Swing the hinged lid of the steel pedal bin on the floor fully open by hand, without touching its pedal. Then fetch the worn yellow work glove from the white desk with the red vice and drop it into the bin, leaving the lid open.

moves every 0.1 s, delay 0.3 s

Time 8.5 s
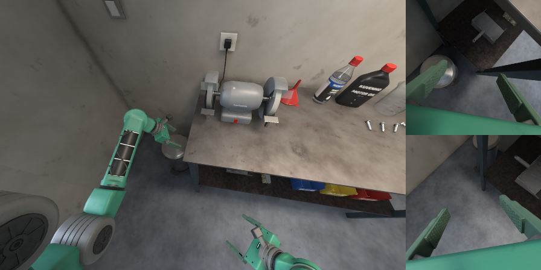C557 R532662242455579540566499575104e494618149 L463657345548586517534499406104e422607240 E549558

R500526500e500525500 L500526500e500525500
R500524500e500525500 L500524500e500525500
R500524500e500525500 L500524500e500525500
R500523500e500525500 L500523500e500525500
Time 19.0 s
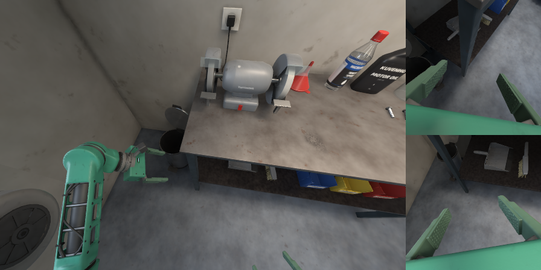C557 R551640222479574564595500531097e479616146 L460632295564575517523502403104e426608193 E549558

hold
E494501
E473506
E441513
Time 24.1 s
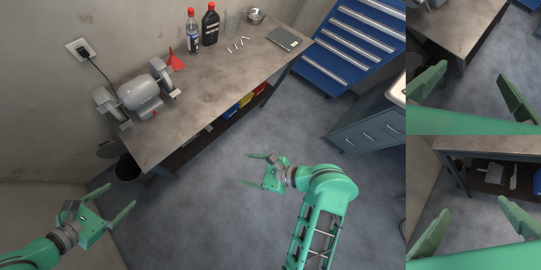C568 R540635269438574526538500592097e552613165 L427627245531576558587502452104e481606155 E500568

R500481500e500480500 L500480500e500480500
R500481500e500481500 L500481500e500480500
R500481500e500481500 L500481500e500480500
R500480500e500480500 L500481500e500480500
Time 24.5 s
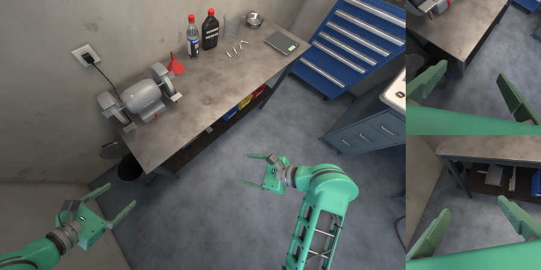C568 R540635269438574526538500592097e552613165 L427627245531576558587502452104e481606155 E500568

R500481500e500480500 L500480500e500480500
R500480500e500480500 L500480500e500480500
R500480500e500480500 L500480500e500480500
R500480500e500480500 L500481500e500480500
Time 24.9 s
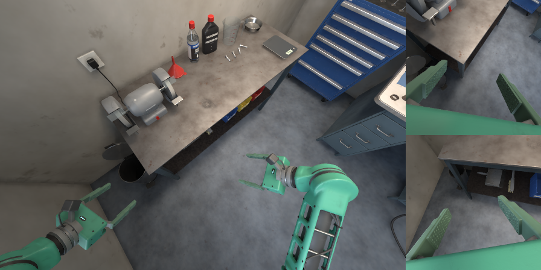C568 R540635269438574526538500592097e552614166 L427627245531576558587502452104e481606155 E500568

R500480500e500480500 L500480500e500480500
R500481500e500480500 L500481500e500480500
R500484500e500481500 L500483500e501481500
R500488500e500483499 L500488500e501482500
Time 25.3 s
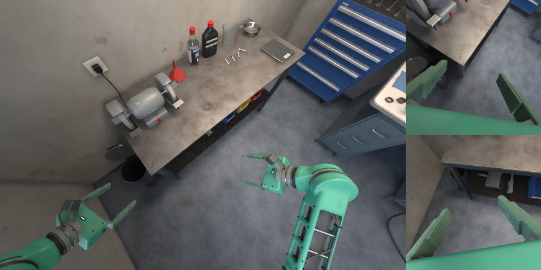C568 R540635269438574526538500592097e552613165 L427627245531576558587502452104e481606155 E500568

R500492499e500489499 L500492500e501488500
Re500494500
R500499500
hold
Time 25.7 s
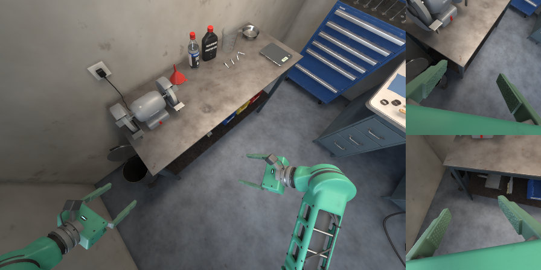C568 R540637269438574526538500592097e551613165 L427628245531576558587502452104e482606155 E500568

hold
B500499500
B502495498
B504490494
B506484491
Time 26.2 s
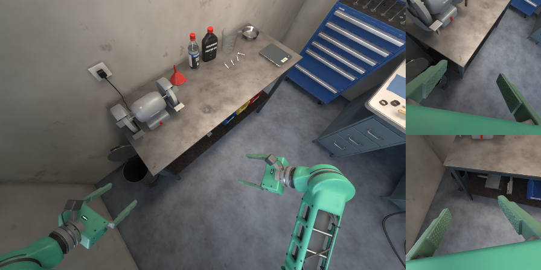C568 R540637269438574526538500592097e551613165 L427629245530576558587502452104e482605155 E500568

B508479488
B510473485
B511469482
B513464479
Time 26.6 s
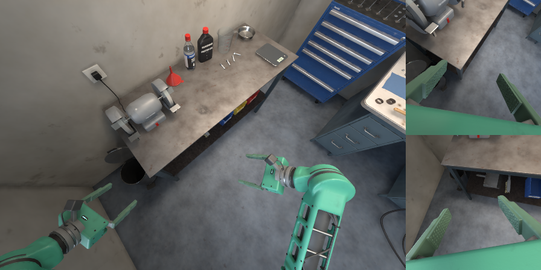C568 R540637269438574526538500592097e550613165 L427628245530576558587502452104e481605154 E500568

B515459476
B516454474
B517450472
B519446470
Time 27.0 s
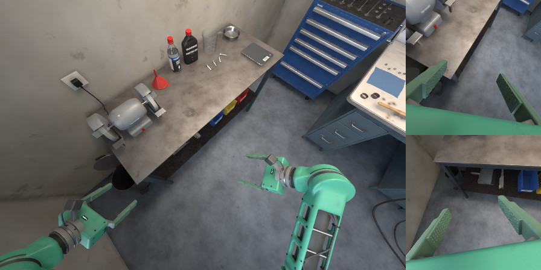C568 R540637269438574526538500592097e550613165 L427628245531576558587502452104e480605154 E500568

B520443467
B521439465
B522436464
B523434463
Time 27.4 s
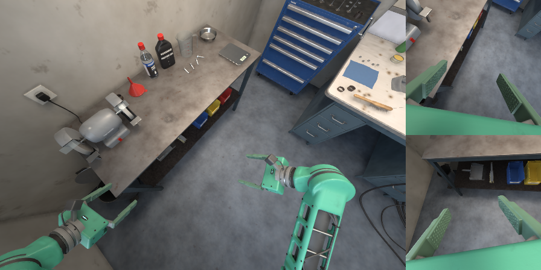C568 R540637269438574526538500592097e549613164 L427628245531576558587502452104e479605153 E500568

B523433462
B523430460
B524428459
B525428459
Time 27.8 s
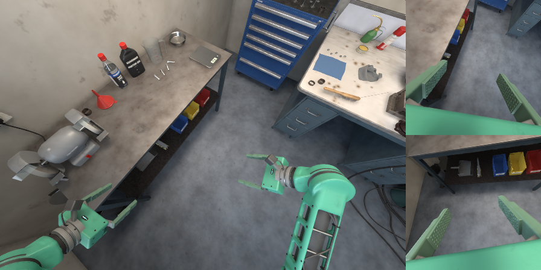C568 R540637269438574526538500592097e548613164 L427629245531576558587502452104e479605153 E500568

B525428459
B524428459
B524427459
L501500500 B524428460
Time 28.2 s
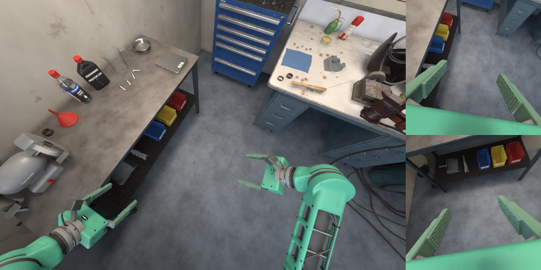C568 R540637269438574526538500592097e548613164 L427629245531576558587502452104e478605153 E500568

B524430460
B524432461
B523434462
B522435463
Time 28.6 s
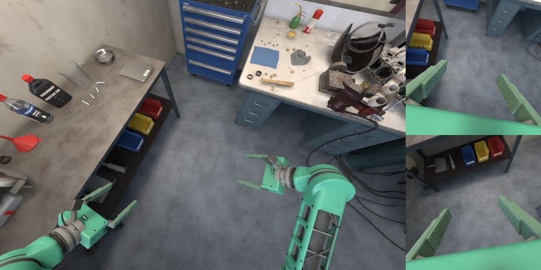C568 R540637269438574526538500592097e548613164 L427629245531576558587502452104e478605153 E500568

B521439465
B520442467
B519445469
B518449472
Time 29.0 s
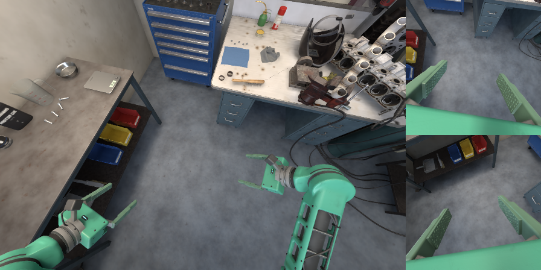C568 R540637269438574526538500592097e548613164 L427629245531576558587502452104e479605153 E500568

B517454474
B515458476
B513463478
B511467481
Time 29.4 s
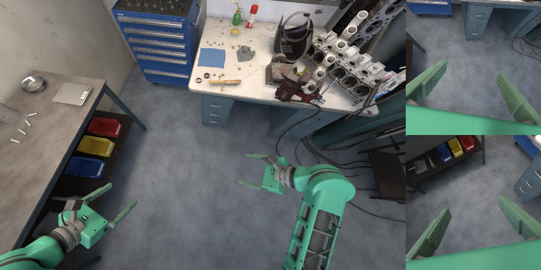C568 R540637269438574526538500592097e549613165 L427629245530576558587502452104e479605153 E500568

B510472484
B509477487
B507483490
B504489493
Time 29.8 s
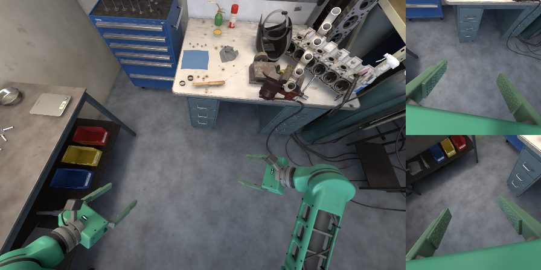C568 R540637269438574526538500592097e550613165 L427628245530576558587502452104e480605154 E500568

B502494497
hold
hold
hold
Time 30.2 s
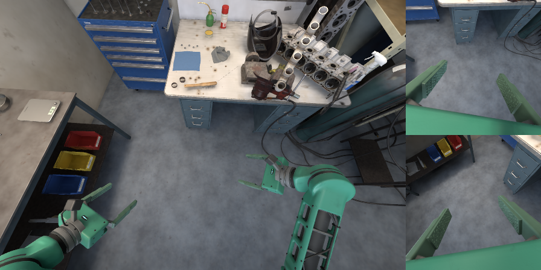C568 R540637269438574526538500592097e551613165 L427629245530576558587502452104e481605154 E500568

hold
hold
hold
B502498500
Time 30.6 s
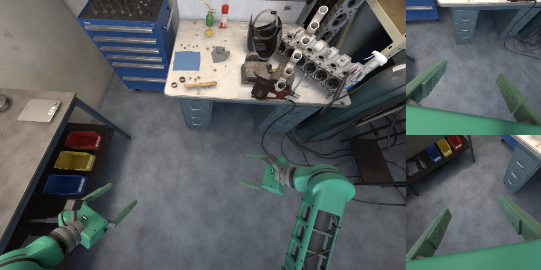C568 R540637269438574526538500592097e551613165 L427628245531576558587502452104e482605155 E500568

B505494500
B510489501
B514484501
B519480501
B522476502
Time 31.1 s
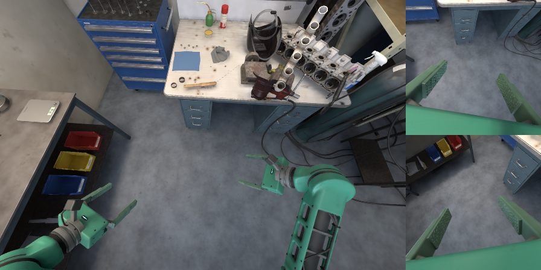C568 R540637269438574526538500592097e551613165 L427628245530576558587502452104e481605154 E500568

B526472502
B529468502
B532464502
B535461503
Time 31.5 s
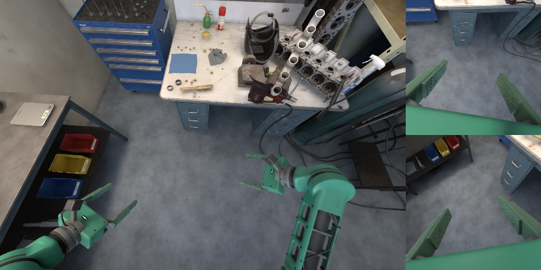C568 R540637269438574526538500592097e550613164 L427628245530576558587502452104e480605153 E500568

B539458503
B542455503
B544452503
B545450503
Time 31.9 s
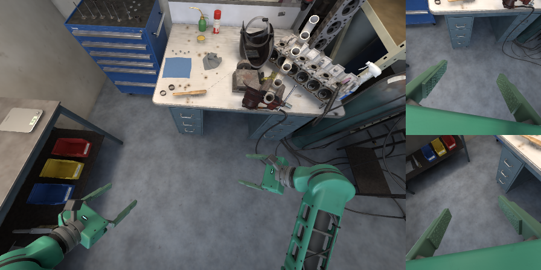C568 R540637269438574526538500592097e549613163 L427628245531576558587502452104e479605153 E500568

B547448503
B549446503
B550445504
B551444504
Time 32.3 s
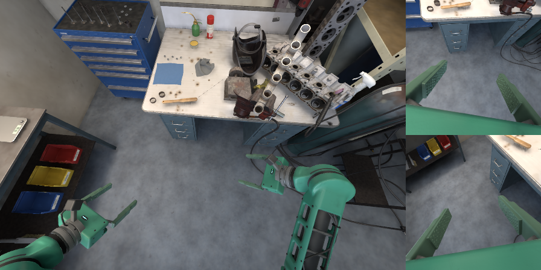C568 R540637269438574526538500592097e549613163 L427628245531576558587502452104e479605152 E500568

B551444504
B551444503
B551444503
B551444503
